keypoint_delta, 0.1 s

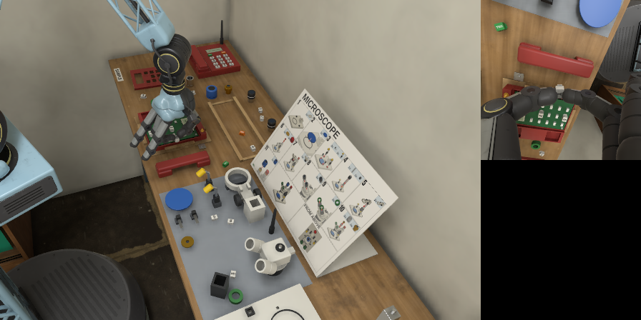R -154 822 865, -4 100 -3, -82 -5 -57, 6, tips 0 -17 158, 30 111 168, 0 12 160, -30 117 164. Base. Camera 933, 4 72 69, 100 -5 0

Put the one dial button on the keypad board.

R485512551495500497502501506t500502499i500506495m500498499r500500500
